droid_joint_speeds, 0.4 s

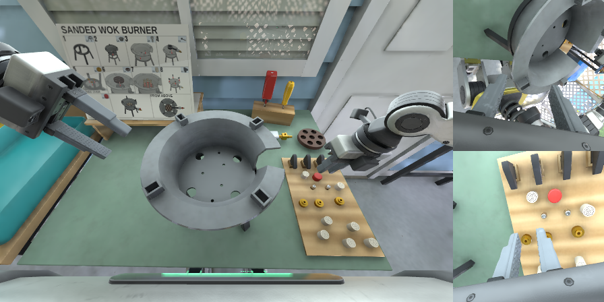R joints 95 81 -107 129 85 -71 46, 338 -284 129, 9 14 -99, 4 -99 -13, 23. L joints 50 76 -28 126 130 -88 63, 288 198 303, -16 -64 -75, 22 -76 61, 58. Torso joints 418. Base. Head 0 52. Camera 115 0 496, 62 0 -79, 0 -100 0

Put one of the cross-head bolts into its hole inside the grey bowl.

[-0.32, -0.15, -0.38, -0.04, -0.89, 0.35, 0.52, 0.79, -0.01, 0.01, 0.00, 0.00, 0.00, 0.01, -0.01, 0.47, 0.002, 0.000, 0.000, 0.000, 0.00, 0.00]
